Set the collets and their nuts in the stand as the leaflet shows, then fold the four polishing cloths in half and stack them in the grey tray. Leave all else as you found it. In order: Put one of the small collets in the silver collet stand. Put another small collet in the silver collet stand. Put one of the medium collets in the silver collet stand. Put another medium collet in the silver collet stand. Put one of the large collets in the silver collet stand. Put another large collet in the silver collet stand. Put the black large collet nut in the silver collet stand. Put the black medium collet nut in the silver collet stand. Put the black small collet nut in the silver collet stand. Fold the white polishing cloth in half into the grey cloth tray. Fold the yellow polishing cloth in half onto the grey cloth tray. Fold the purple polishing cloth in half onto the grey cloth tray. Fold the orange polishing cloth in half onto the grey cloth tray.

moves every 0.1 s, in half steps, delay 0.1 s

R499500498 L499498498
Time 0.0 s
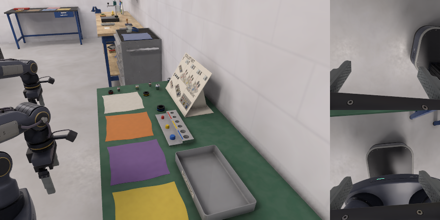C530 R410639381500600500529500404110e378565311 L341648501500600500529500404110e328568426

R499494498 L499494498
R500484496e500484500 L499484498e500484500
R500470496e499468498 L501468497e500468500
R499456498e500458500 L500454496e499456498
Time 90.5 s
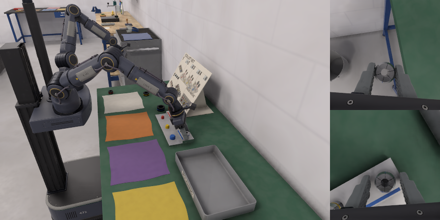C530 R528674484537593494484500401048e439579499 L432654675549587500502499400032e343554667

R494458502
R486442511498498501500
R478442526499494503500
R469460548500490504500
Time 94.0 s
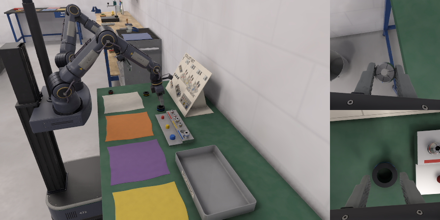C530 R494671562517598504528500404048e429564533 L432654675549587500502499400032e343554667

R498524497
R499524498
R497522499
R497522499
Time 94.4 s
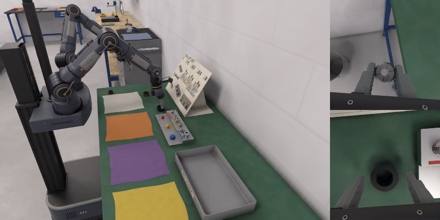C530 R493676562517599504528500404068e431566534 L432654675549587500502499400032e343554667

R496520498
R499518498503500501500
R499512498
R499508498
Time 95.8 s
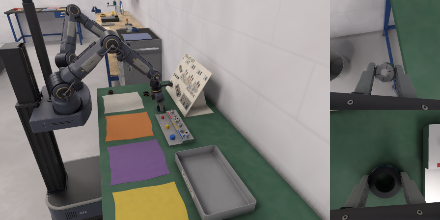C530 R493681562516599505528500404050e432569534 L432654675549587500502499400032e343554667

R499498498500500500490
R499498498500500500490
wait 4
R495478496
R491456494
R486432485501498497500
R482426471
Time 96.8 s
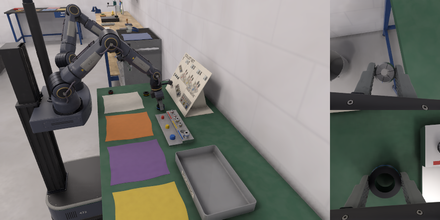C530 R492675561516599505528500404050e429564532 L433654675549587500502499400032e343554667

R481438448499500498500
R479460426
R478478410
R478482400
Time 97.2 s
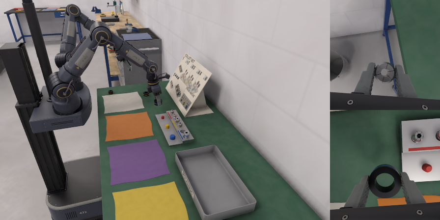C530 R488664550517598505528500404050e422555521 L432654675549587500502499400032e343554667

R478484400
R477484401
R476484399
R477486401
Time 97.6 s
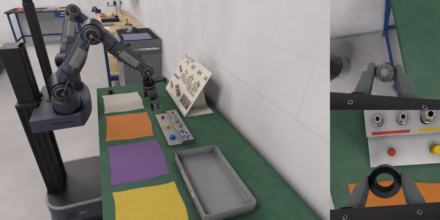C530 R484662531517598505528500404050e418552512 L432654675549587500502499400032e343554667

R480486410
R482488424
R485490440
R489492457
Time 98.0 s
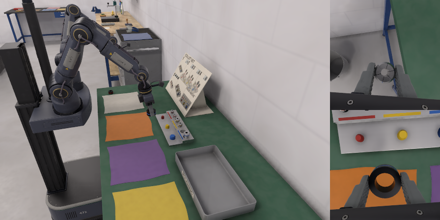C530 R480659511517598505528500404050e411549500 L432654675549587500502499400032e343554667

R494494480
hold
R499498498
hold
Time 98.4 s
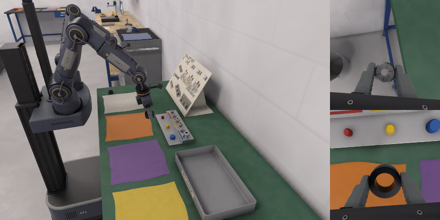C530 R479658507517598505528500404050e410549499 L432654675549587500502499400032e343554667

hold
B500494500
B500483500
B500469500
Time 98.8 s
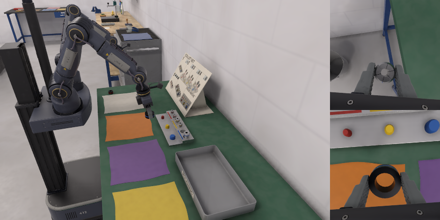C530 R480658505517598504528499404050e411549496 L433654673549587500502499400032e344554664

B501458500
B501448500
B501441500
B500437500
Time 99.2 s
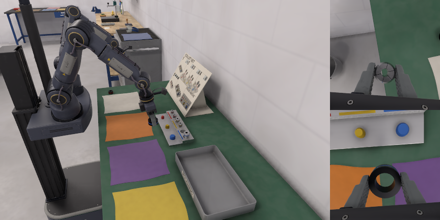C530 R486659488517598505528500404050e416549482 L439654656548587500502499400032e348554650

B501435500
B501434499
B501437499
B501442500
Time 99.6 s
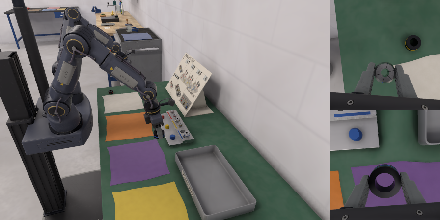C530 R495659458517598505528500404050e426549450 L448654626548587500501499400032e358554618

B501450500
B500459500
B500470500
B500483500
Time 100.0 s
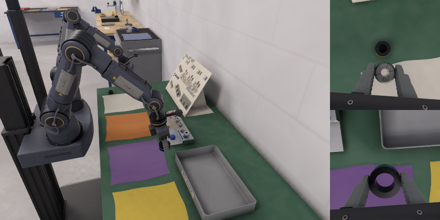C530 R500659442517598505528500404050e430549436 L453654610548588501502500400032e363554604

hold
hold
hold
hold
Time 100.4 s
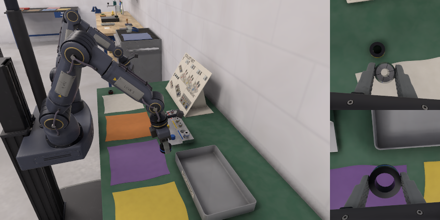C530 R500658440517598505528500404050e431549432 L453654608549587500502499400032e364554600

hold
L507498481500502500500
L517498460500504500500
L532498435500506500500
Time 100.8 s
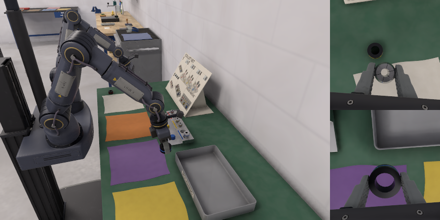C530 R500658440517598505528500404050e431549432 L456654604548587499500499400032e366554599

L541500416500508500500
L545500407500510500500
L543498408500510500500
L545498407500510500500
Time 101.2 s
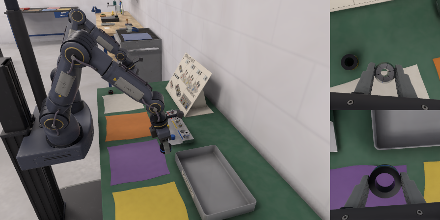C530 R500659440517598505528500404050e431549432 L465654586548588496494499400032e377552595

L545498407500510500500
L545498407501510497500
L543498408501510497500
L543500408500510500500e559512474
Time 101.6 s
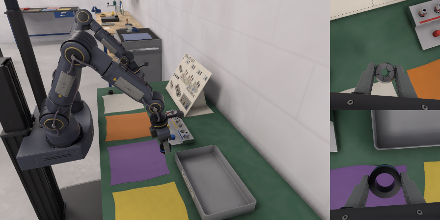C530 R500659440517598505528500404050e431549432 L475655567548587493486500401032e389552588

L544500410500510500500
L544498410500510500500
L543498411500510500500
L543498408499510498500
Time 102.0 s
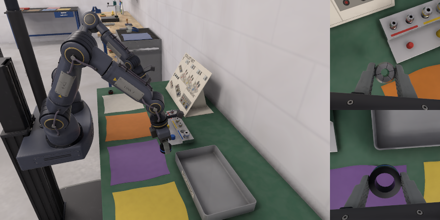C530 R500659440517598505528500404050e431549432 L485655548547588490479500402032e402555581

L544498410499510498500
L544498410499510498500
L544498410500510500500
L545500411500510500500
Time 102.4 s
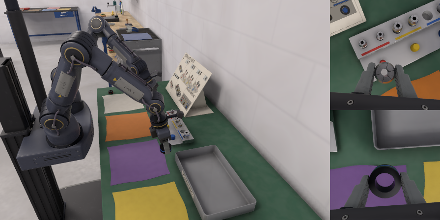C530 R500659440517598505528500404050e431549432 L495655529546588486472500404032e413560572

L548502412502512499500e557540459
L555506419501512497500
L563510428499514498500
L569514430499514498500
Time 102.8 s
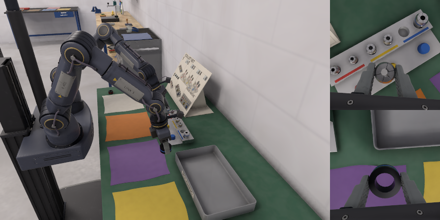C530 R500659440517598505528500404050e431549432 L505656513545588484465500406032e422566566

L569516434499514498500
L561514439499514498500
L552512452499512498500
L541506464499510498500
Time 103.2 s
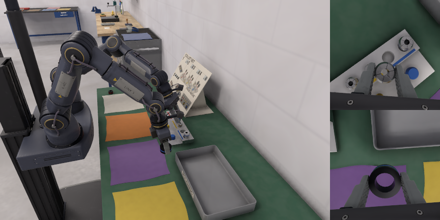C530 R500659440517598505528500404050e431549432 L520661498543588478455500411032e435583555

L530504473
L514500489
L502498496500502500500
hold
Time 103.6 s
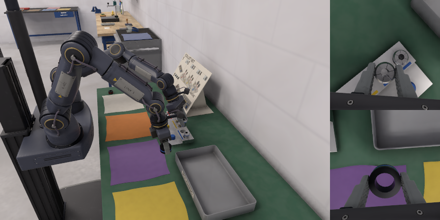C530 R500659440517598505528500404050e431549432 L525662494542588477452500412032e437588551

hold
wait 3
L495496503
hold
hold
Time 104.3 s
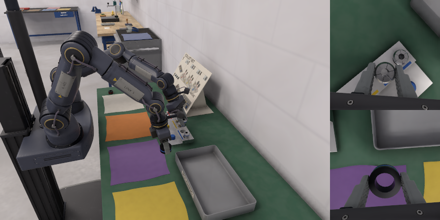C530 R500659440517598505528500404050e431549432 L525662495542588477452500412032e437588551

hold
L498498501
L498500501
L497504502
L497506502
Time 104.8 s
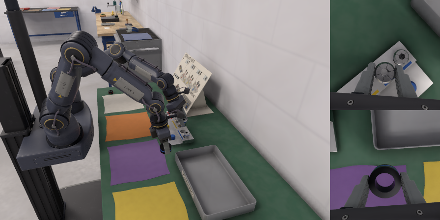C530 R500659440517598505528500404050e431549432 L525662495542588477452500412032e437588551

L497508502
L498510501
L498510501
L498510501
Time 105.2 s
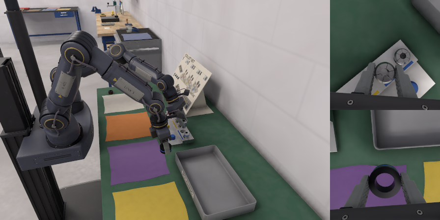C530 R500659440517598505528500404050e431549432 L525664495542588477452500412032e438589551

L497508502501500497500
L497508502
L497508502
L498508501
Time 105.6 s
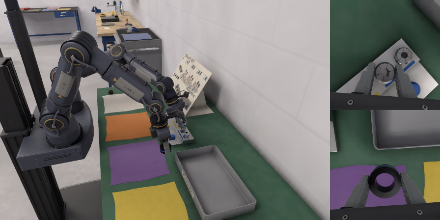C530 R500659440517598505528500404050e431549432 L525667495543587477452501412032e438590551

L498508501
L498508501
L497508502
L497510502
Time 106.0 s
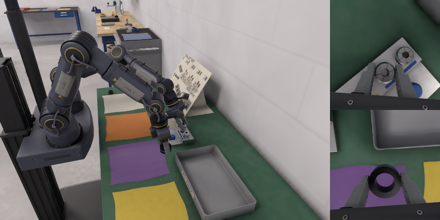C530 R500659440517598505528500404050e431549432 L525669495543587477452501412032e439591551

L497510502
L497510502
L498508501
L498508501
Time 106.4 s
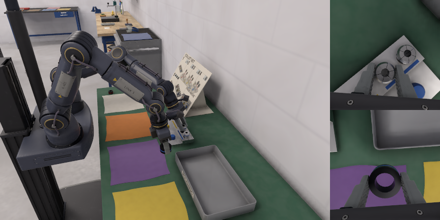C530 R500659440517598505528500404050e431549432 L525672495543587477452501412032e439592550

L498508501
L497508502
L497506502
L497504502
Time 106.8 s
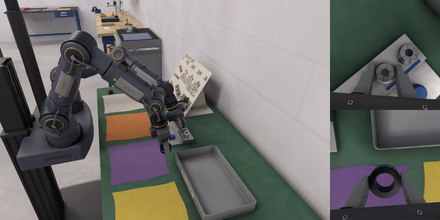C530 R500659440517598505528500404050e431549432 L525674495543587477452501412032e439594550

hold
L497498502
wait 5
L498498501500500500510
L498498501500500500507
hold
hold
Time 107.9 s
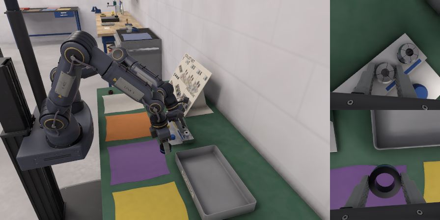C530 R500659440517598505528500404050e431549432 L525674495543587477452500412032e439594550

hold
hold
hold
hold
L496478500
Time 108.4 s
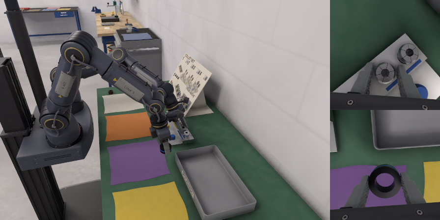C530 R500659440517598505528500404050e431549432 L525674495543587477452500412039e439594550

L493456504
L485436514500496500500
L478438528499494503500
L468452549500488504500
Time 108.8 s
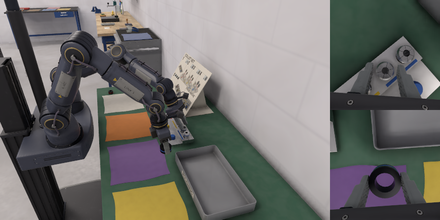C530 R500659440517598505528500404050e431549432 L523665497543587478453501412039e436586553

L457474573502484506500
L448492586503482508500
L446498590501480509500
L446500590501478509500e468466549
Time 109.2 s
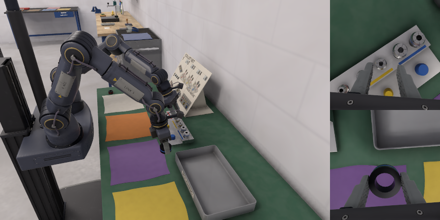C530 R500659440517598505528500404050e431549432 L514661512541590484464499407039e429575563

L447500588502480511500
L446500590502480511500
L444498591503478508500
L444498591503478508500
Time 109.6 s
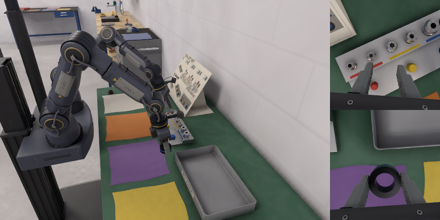C530 R500659440517598505528500404050e431549432 L504661530537592490479498402039e421568572

L446500590502480511500
R502500511 L446502590502480511500
R507504522 L447502591501480509500
R511508536 L453504590501482509500
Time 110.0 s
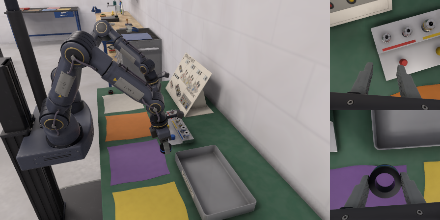C530 R501659440517598505528500404050e432549432 L494661547533594496492499400039e414563577

R514510544 L456510595501482509500
R515510550 L461512594500482507500e472502542
R517510549 L461512594498482508500
R516512547 L461512594498482508500
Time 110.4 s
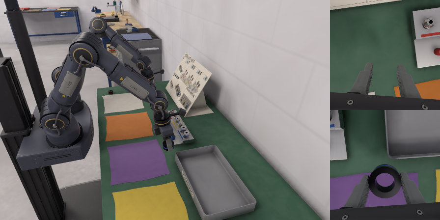C530 R504662450517598505528500404050e437551438 L484663569527596501507499400039e405562587

R516512547 L462512593500482507500
R517512549 L462512593500482507500
R516512547 L462512593498482508500
R516512547 L462512593498482508500
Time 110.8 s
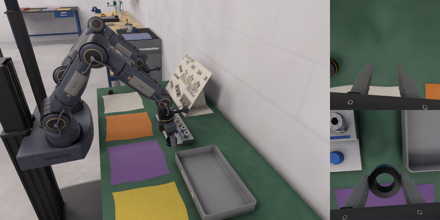C530 R508665460517598505528500404050e442555444 L476666588521598503520499402039e400562594

R515510545 L463512590500482507500
R515510542 L466510584500484507500
R513508535 L470508572500486507500
R508506528 L477506553500490504500
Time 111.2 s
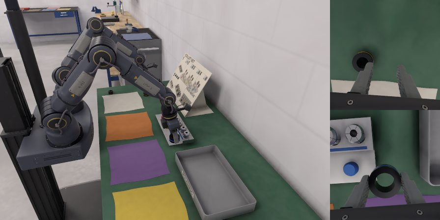C530 R512668469517598505528500404050e446558450 L469669607515599504532499405039e396565599

R506502520 L483504537499494503500
L490502518
L496500505500498500500
R499498498
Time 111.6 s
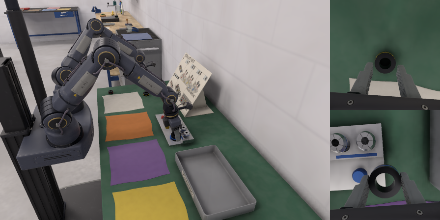C530 R513668473517598505528500404050e447559452 L466670614513599504536499407039e395566601

hold
hold
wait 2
L501498497
hold
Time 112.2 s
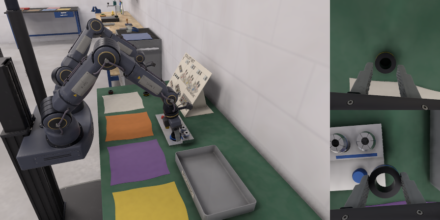C530 R513669473517598505528500404050e447559452 L466670614513599505537499407039e395566600

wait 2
R497498502 L496502498500500500521
R495500508 L497508499e503510508
R494500516 L499514498
R492502522501500502500 L499516498
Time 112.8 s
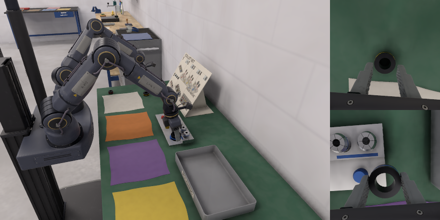C530 R513669474517598505528500404050e447559453 L466671614513599505537499407042e396567601

R491502523 L499518498
R491502523 L497518499
R491502523 L497518499501500502500
R491502523 L497518499
